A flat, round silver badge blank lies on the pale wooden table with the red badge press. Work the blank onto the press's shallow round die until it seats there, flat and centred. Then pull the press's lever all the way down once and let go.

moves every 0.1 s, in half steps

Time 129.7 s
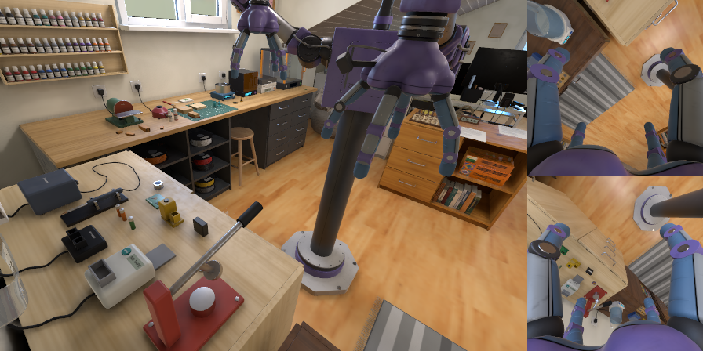C533 R501534472500600500579500439196t500390679i609500679m500609679r391500679 L563547354500600500421500561196t500610679i610500679m500390679r390500679

hold
Ri503500499r497500499
Ri513500494r487500494
Ri523500489r477500489
Ri526500486r474500486
Ri521500486r479500486
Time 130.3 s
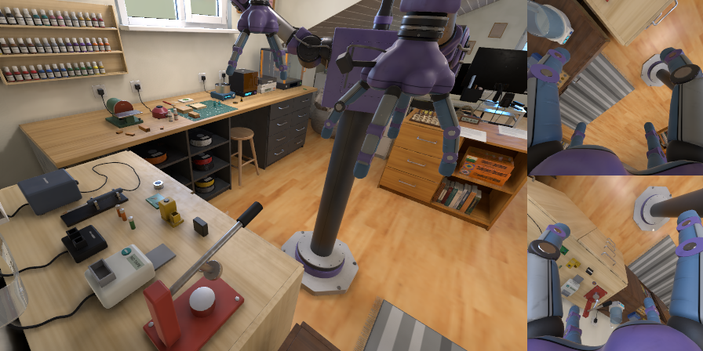C533 R501534472500600500579500439196t500390679i631500669m500609679r369500669 L563547354500600500421500561196t500610679i610500679m500390679r390500679

Ri514500489r486500489
Ri505500495r495500495
Ri505500496r495500496
Rt500501500i506500495m500499500r494500495
R494508491498496500500t500512500m500488500
R484518477494490499500
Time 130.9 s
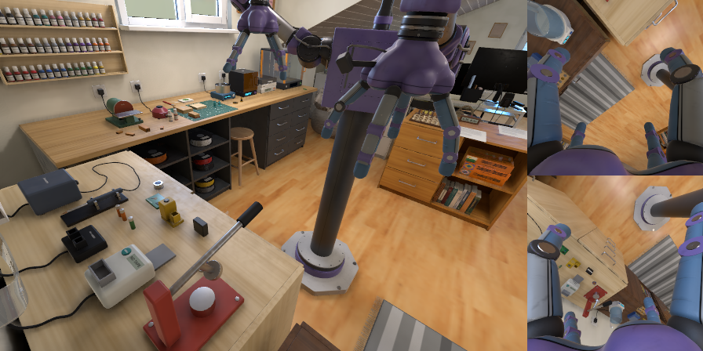C533 R501534471500600499580500440192t500394679i645500659m500606679r355500659 L563547354500600500421500561196t500610679i610500679m500390679r390500679

R482518476491490498500t500510500m500489500
R489510486496494499500t500506499m500490499
Rt500505500m500489500
Rt500506500m500489500
R500500500t500507500m500488500
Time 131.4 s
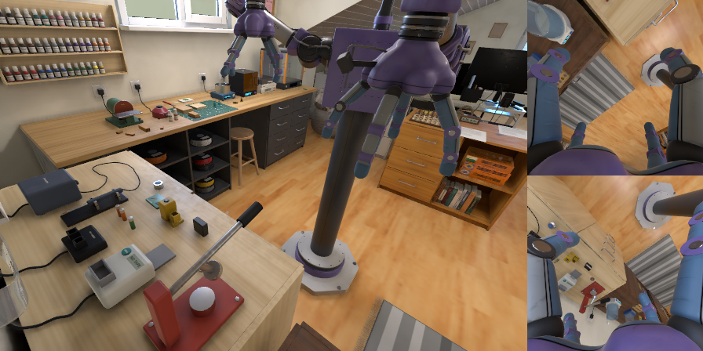C533 R498536468501600496583497444162t500407679i646500658m500588679r354500658 L563547354500600500421500561196t500610679i610500679m500390679r390500679

Rt500508500m500489500
Rt500508500m500489500
R500500498498500500500t500508500m500488500
R495498495498498500500t500508500m500488500
R492496492496496499500t500508500m500488500
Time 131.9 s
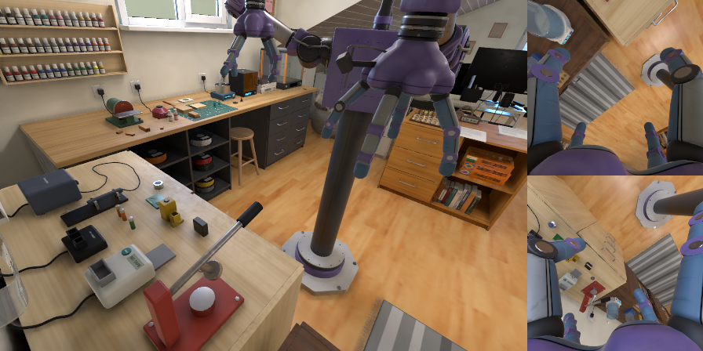C533 R498536467501600495583497444129t500421679i646500658m500569679r354500658 L563547354500600500421500561196t500610679i610500679m500390679r390500679

R489496486494496499500t500508500m500488500
R484496483492494500500t500508500m500488500
R481494480492492500500t500511500m500488500
R478492476489490498500t500512500m500488500
R471492472487490499500t500512500m500487495
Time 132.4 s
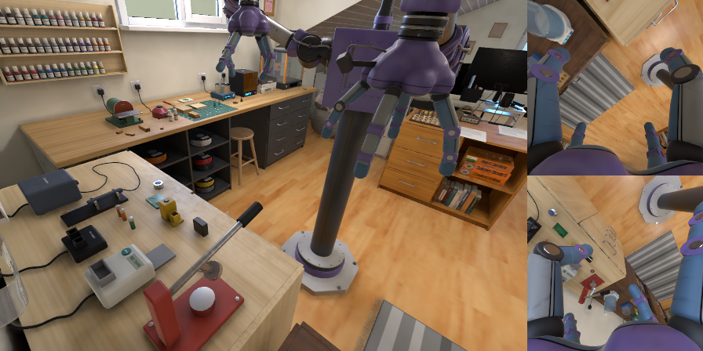C533 R494535462502599488586492450095t500436679i646500658m500551679r354500658 L563547354500600500421500561196t500610679i610500679m500390679r390500679

R468492469485488499500t500512500m500487490
R465492467486488501500t500512500m500488487
R461492466484488502500t500512497m500495493
R456494463482486500500t500512492m500496494
R453496460482486500500t500511490m500497496
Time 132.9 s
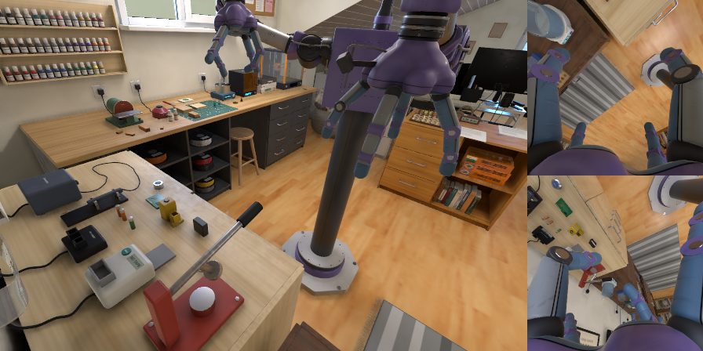C533 R484533453505597475591485462060t500456675i646500658m500536666r354500658 L563547354500600500421500561196t500610679i610500679m500390679r390500679

R453498460482486502500t500511489
R451498460482486504500t500509495i499500500m500495497r501500500
R447500457481486505500t500498502i500500499m500499500r500500499
R444506456481486505500t500499499i501500499r499500499
R444510456481486505500t500501496
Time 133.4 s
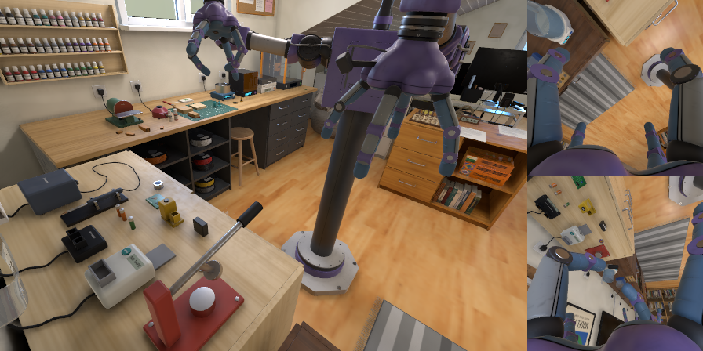C533 R471532441509591460596482478048t500464668i645500657m500532663r355500657 L563547354500600500421500561196t500610679i610500679m500390679r390500679

R444514454482486504500t500506496i497500503m500492496r503500503
R444520454482488504500t500499501i499500501m500501500r501500501
R445524451483488506500t500500499
R447530451485488506500
R451536450487488505500i501500499r499500499
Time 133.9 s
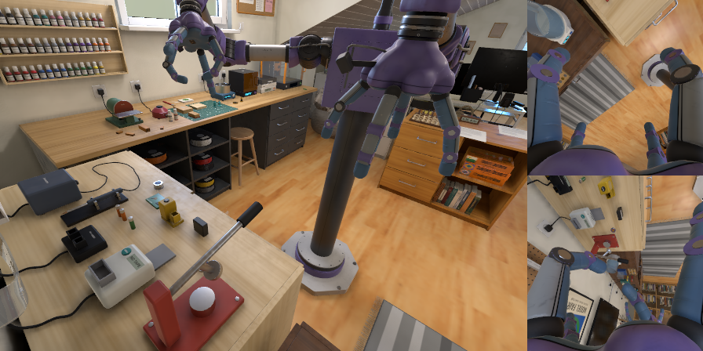C533 R457538428512584448598482493046t500467664i645500658m500532663r355500658 L563547354500600500421500561196t500610679i610500679m500390679r390500679

R457542449487488507500
R461546450489488507500
R465552449489488507500
R469556448491488506500
R475558448494488508500
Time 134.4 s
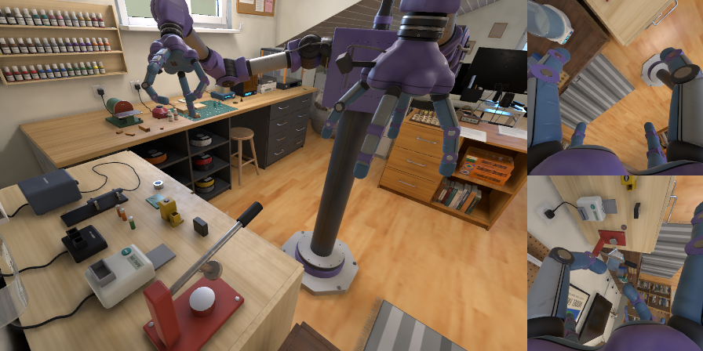C533 R448551415515580441599486507046t500467663i646500658m500533663r354500658 L563547354500600500421500561196t500610679i610500679m500390679r390500679

R484560448494488508500
R490564449494488508500
R496566450496486507500
R503564450497486507500
R507562451497488505500
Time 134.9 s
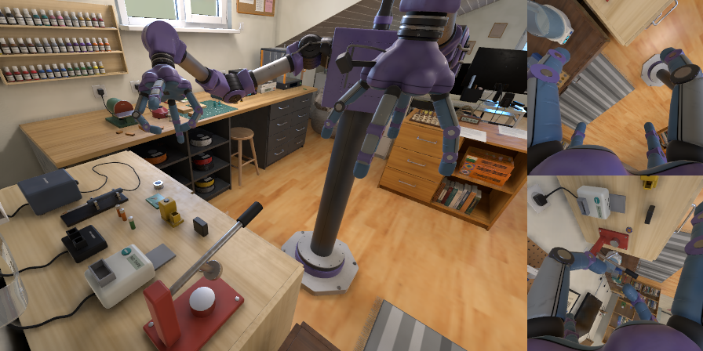C533 R446565402519578440598492520046t500467663i646500658m500533663r354500658 L563547354500600500421500561196t500610679i610500679m500390679r390500679

R512562454497488505500
R516560455499488506500
R520556456499488506500
R521552460499488504500
R522550464499488504500
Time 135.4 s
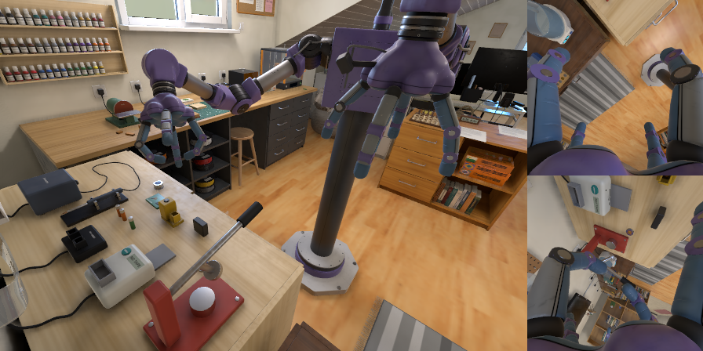C533 R451582390523578441595497533046t500467663i646500658m500533663r354500658 L563547354500600500421500561196t500610679i610500679m500390679r390500679

R523544468501488504500
R524538472501490504500
R523534474500492502500
R522530478500492502500
R518524481500494502500
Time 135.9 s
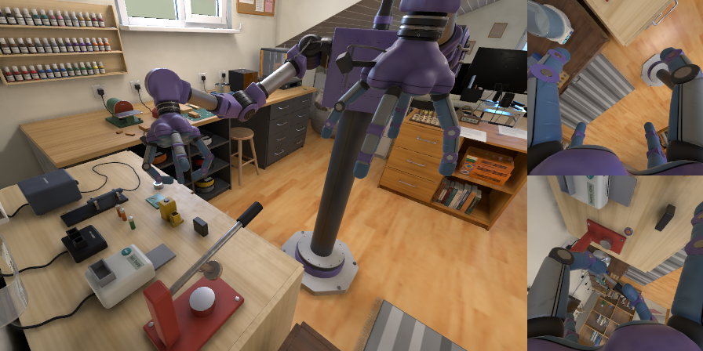C533 R457592383527578444591499541046t500467663i646500658m500533663r354500658 L563547354500600500421500561196t500610679i610500679m500390679r390500679

R515518486500494502500
R510512491500496502500
R507508494
hold
hold
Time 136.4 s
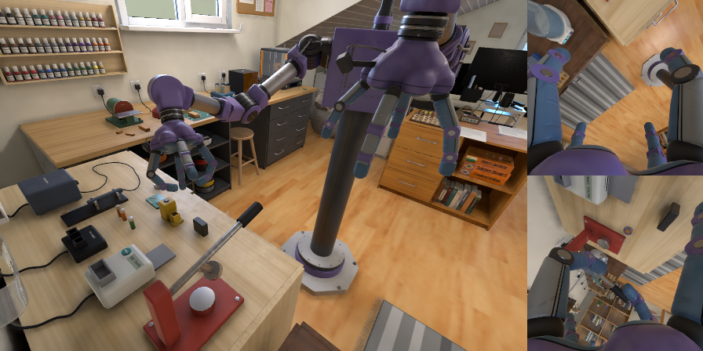C533 R460596380527579445590500544046t500467663i646500658m500533663r354500658 L563547354500600500421500561196t500610679i610500679m500390679r390500679

hold
Ri501500498r499500498
Ri488500509r512500509
Ri484500512r516500512
Ri484500511r516500511
Ri483500510r517500510
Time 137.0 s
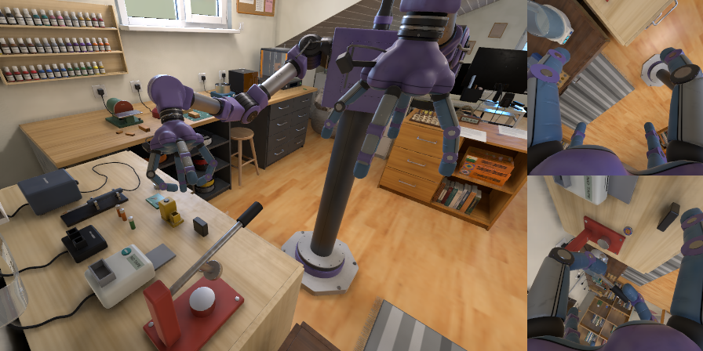C533 R460595380527579445590500544046t500467663i632500668m500533663r368500668 L563547354500600500421500561196t500610679i610500679m500390679r390500679

Ri483500509r517500509
Ri482500508r518500508
Ri482500507r518500507
Ri482500506r518500506
Ri482500505r518500505
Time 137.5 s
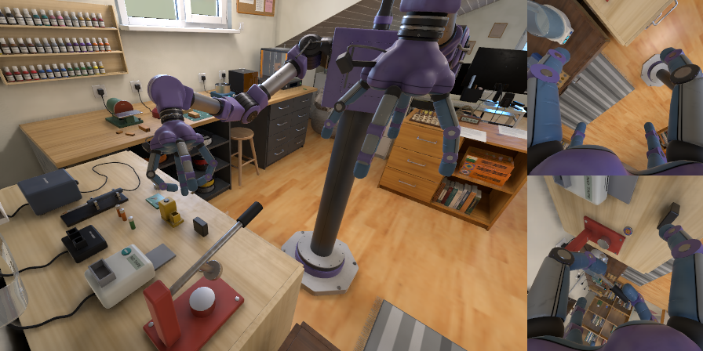C533 R460595380527579445590500544046t500467663i605500680m500533663r395500680 L563547354500600500421500561196t500610679i610500679m500390679r390500679

Ri481500504r519500504
Ri481500503r519500503
Ri484500502r519500502
R500508498i488500501r519500501
R501522496i491500500r519500500
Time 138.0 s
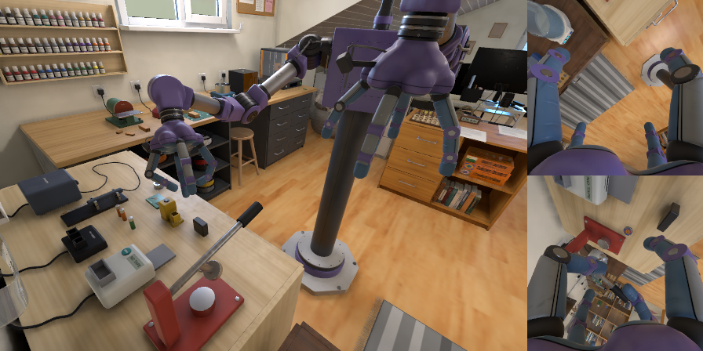C533 R459596380527579445590500544046t500468663i579500684m500533663r424500685 L563547354500600500421500561196t500610679i610500679m500390679r390500679

R503532495i493500499r519500499
R505536495i494500499r518500498
R505536495i495500498r518500497
R505536495i495500498r518500496
R503534493i495500498r518500496
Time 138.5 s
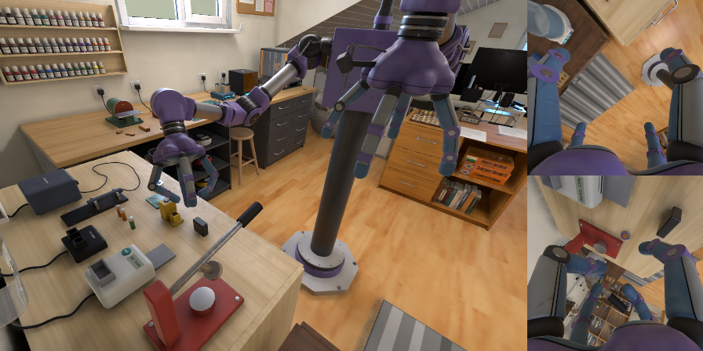C533 R460604379527579445590500544046t500467663i570500683m500533663r450500682 L563547354500600500421500561196t500610679i610500679m500390679r390500679

R503534495i494500498r517500495
R503534495i494500498r517500494
R503536495i494500498r516500493
R503536493r516500492
R505536495i498500499r515500491
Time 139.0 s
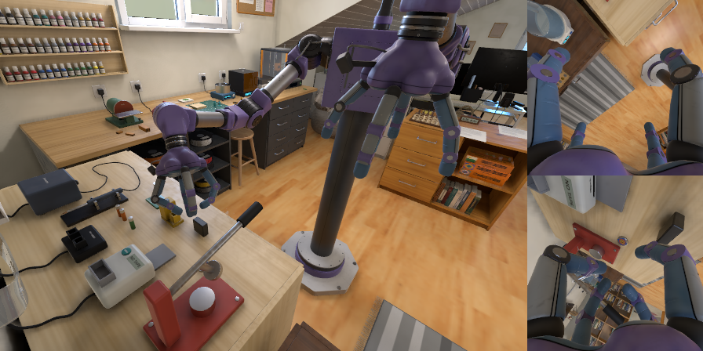C533 R461614377527579445590499544046t500467663i560500679m500533663r478500672 L563547354500600500421500561196t500610679i610500679m500390679r390500679

R503534495r515500491
R503534495r514500490
R503534493r513500489
R505536495r513500489
R503536495498500500500r512500488
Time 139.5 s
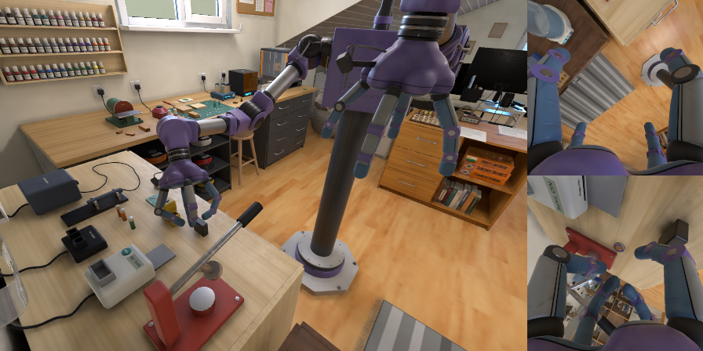C533 R462623376527579445590500544046t500467663i560500679m500533663r500500656 L563547354500600500421500561196t500610679i610500679m500390679r390500679

R503534495r511500488
R501528496r510500487
R501514498r510500487
Rr509500487
Rr508500486
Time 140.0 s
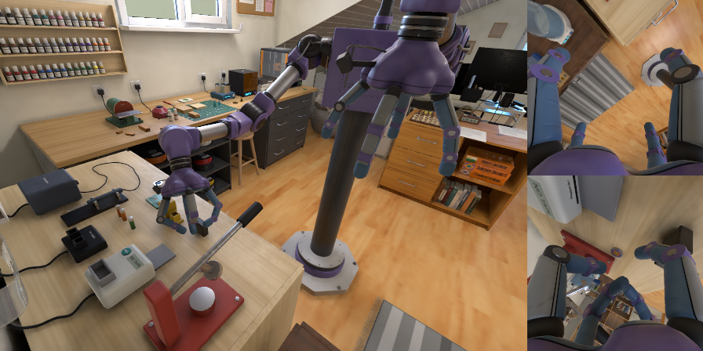C533 R463629375527578444590500544046t500467663i560500679m500533663r516500637 L563547354500600500421500561196t500610679i610500679m500390679r390500679

Rr507500486
Ri489500500r506500486
Ri493500502r506500486
Ri493500502r503500489
Ri483500495
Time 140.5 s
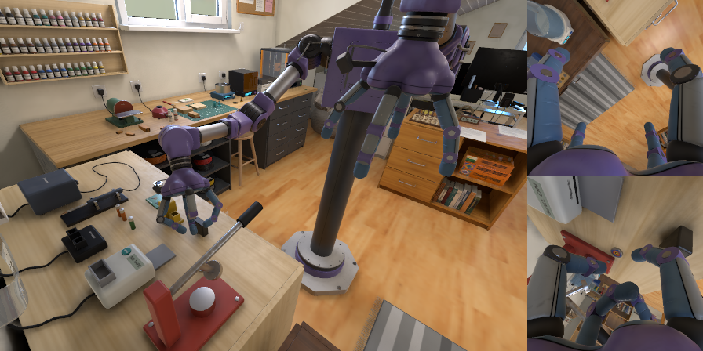C533 R463629375527578444590500544046t500467663i553500681m500533663r525500616 L563547354500600500421500561196t500610679i610500679m500390679r390500679

Ri483500495
Ri483500495
Ri484500493
Ri484500493
Ri485500492
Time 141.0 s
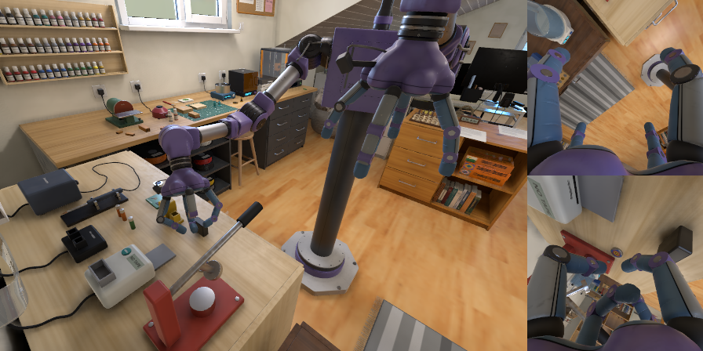C533 R463629375527578444590500544046t500467663i526500671m500533663r525500613 L563547354500600500421500561196t500610679i610500679m500390679r390500679

Ri485500491
Ri486500491
Ri488500493
Ri489500494
Ri490500494
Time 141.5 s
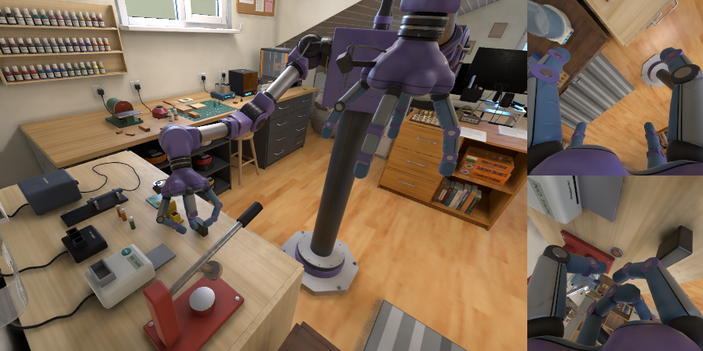C533 R463629375527578444590500544046t500468663i506500660m500533663r525500613 L563547354500600500421500561196t500610679i610500679m500390679r390500679

R501506496i490500494
R505516488i490500493
R511528477500500502500i490500493
R515536468i491500493
R516542463i491500493
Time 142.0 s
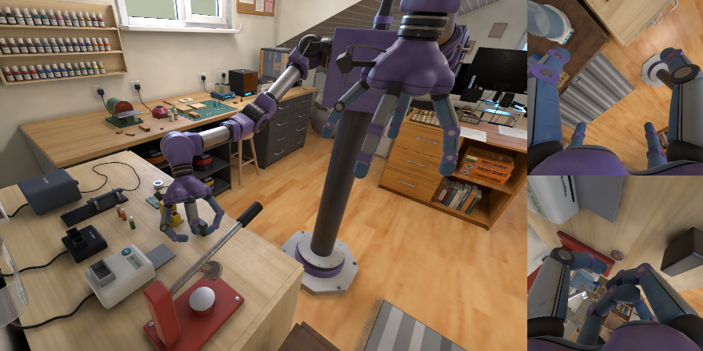C533 R465634371527579445590501544046t500467663i491500650m500533663r525500613 L563547354500600500421500561196t500610679i610500679m500390679r390500679

R518546463i491500492
R518544463500502502500i491500492
R516542465i491500491
R513534470
R509524477
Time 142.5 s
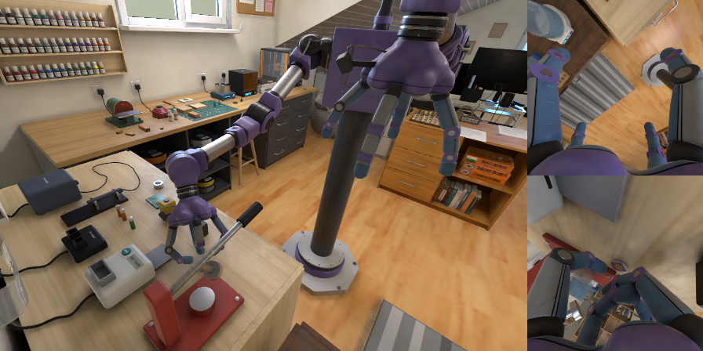C533 R469645362527579445590501544046t500467663i484500644m500533663r525500611 L563547354500600500421500561196t500610679i610500679m500390679r390500679

R507516486
hold
hold
hold
hold
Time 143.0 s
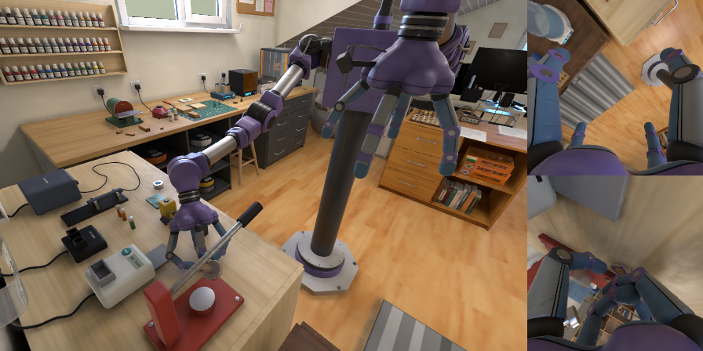C533 R470647360526579445590501544046t500468663i483500644m500533663r525500611 L563547354500600500421500561196t500610679i610500679m500390679r390500679

R500506498
R500512498
R501514498
R502516500
R500516500
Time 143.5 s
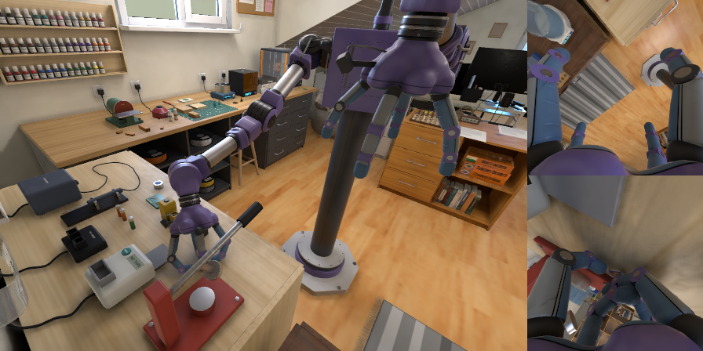C533 R470650360526579445590501544046t500467663i483500644m500533663r525500611 L563547354500600500421500561196t500610679i610500679m500390679r390500679

R500514500
R500508500
hold
hold
R500500502i497500496
R499496502
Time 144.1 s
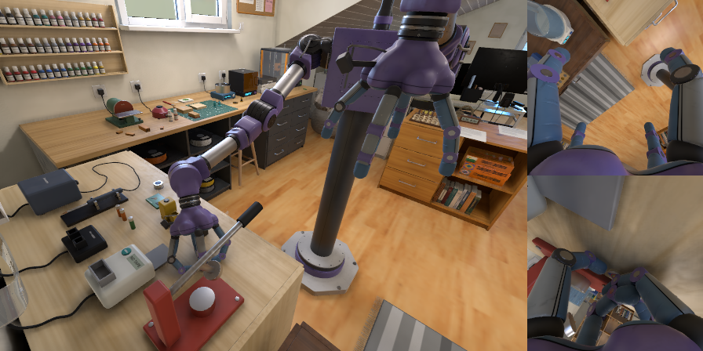C533 R470651360526579445590501544045t500468663i484500645m499532662r525500611 L563547354500600500421500561196t500610679i610500679m500390679r390500679

R499494502
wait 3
Rt500502502m500498500
R500500500
Rt500505500m500498501
Rt500506498m500498501
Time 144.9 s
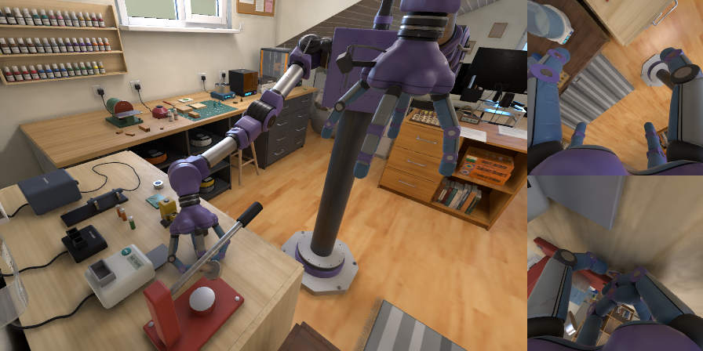C533 R470650360526579445590501544042t500470665i484500645m500531663r525500611 L563547354500600500421500561196t500610679i610500679m500390679r390500679

Rt500506497
Rt500506497m500497500
Rt500506497
Rt500506498m500497499
Rt500505498m500497499
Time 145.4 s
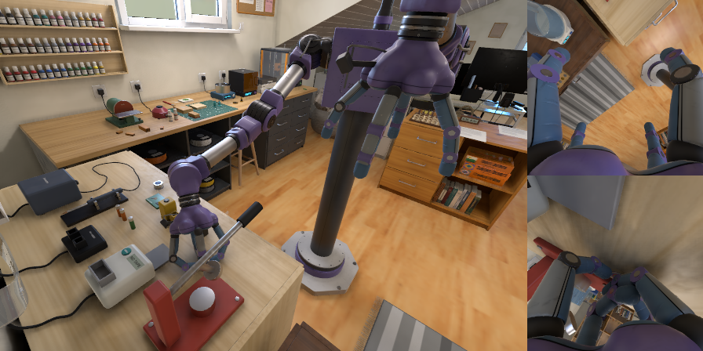C533 R470650360526579445590501544030t500479661i484500645m500529664r525500611 L563547354500600500421500561196t500610679i610500679m500390679r390500679

Rt500505498
Rt500505498
Rt500506496
Rt500506496
R500496500m501495498
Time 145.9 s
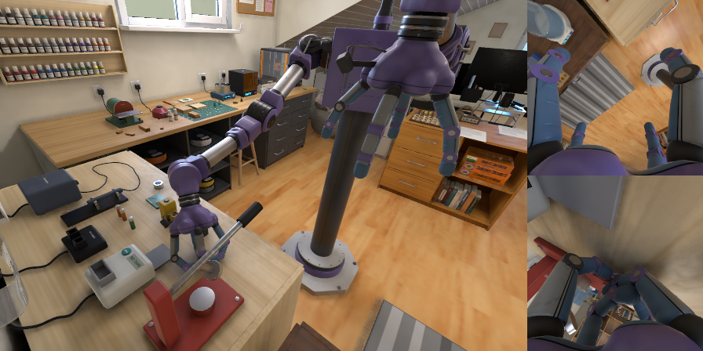C533 R470650360526579445590501544031t500481661i484500645m499531665r525500611 L563547354500600500421500561196t500610679i610500679m500390679r390500679

R500488500t500505497m501494497
R500476500
R499466502
R495454505500502500500
R492442510497506497500
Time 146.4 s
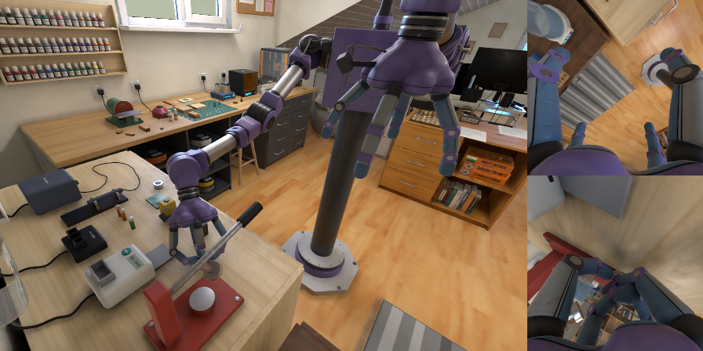C533 R470643361525579444590501543030t500482661i484500645m500532666r525500611 L563547354500600500421500561196t500610679i610500679m500390679r390500679

R495446505494514493500
R498466490489522490500
R501486477487528489500
R501496471487532489500
R503498470487532487500
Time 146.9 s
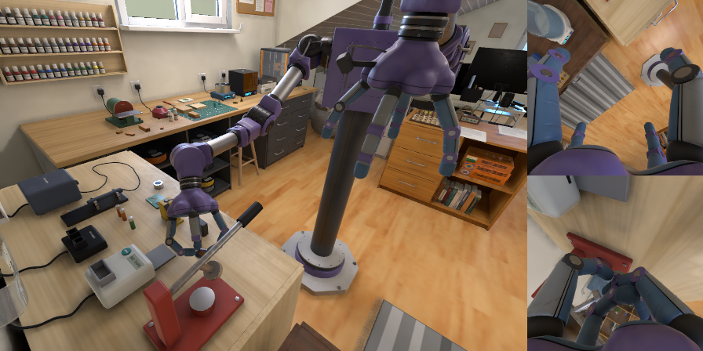C533 R469635357519572434597496524029t500483660i484500645m500532666r525500611 L563547354500600500421500561196t500610679i610500679m500390679r390500679

R505502470487532487500
R503502469485532489500
R503504470485532489500
R502502473487528491500
R503502479490522492500
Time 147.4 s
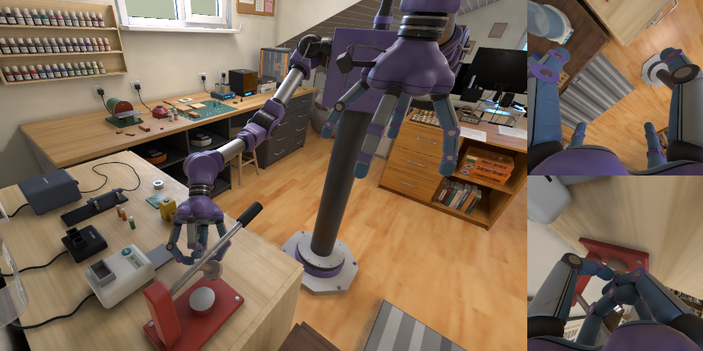C533 R469635349507563423599486497029t500483660i484500645m500532666r525500611 L563547354500600500421500561196t500610679i610500679m500390679r390500679

R503500485493516496500
hold
hold
hold
R504500489500498502500i497500497
